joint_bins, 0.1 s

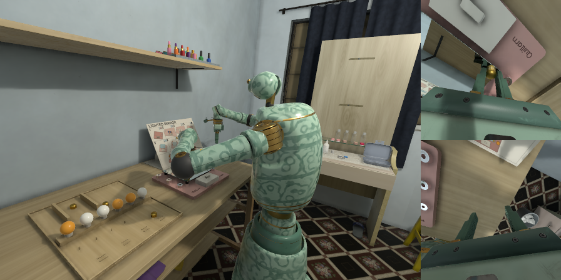R joints 80 62 -58 117 135 -134 81, 457 -305 144, 0 -1 -100, 34 -94 1, 62. L joints 81 37 -76 112 115 -120 -58, 464 144 56, 0 0 -100, -16 99 0, 21. Torso joints 232. Base. Camera 66 972 500, 31 -91 -26, -94 -34 5

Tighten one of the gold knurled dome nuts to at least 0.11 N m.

128 128 128 128 128 128 128 143 124 127 133 128 129 123 91 34 128 128 128 128
